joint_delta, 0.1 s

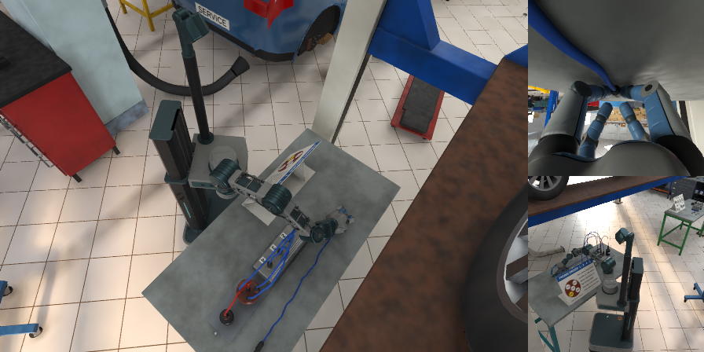R joints 75 -45 69 63 -52 17 -88, 694 -203 20, 58 53 -61, -16 82 55, 25, tips 0 -22 158, 23 0 158, 0 22 158, -22 0 158. Torso joints 585. Base. Camera 264 -809 1363, 1 52 -86, 100 6 4

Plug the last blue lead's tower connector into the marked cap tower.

R499502505498501498498480t500510493i483500490m500484490r516500490 B500500500
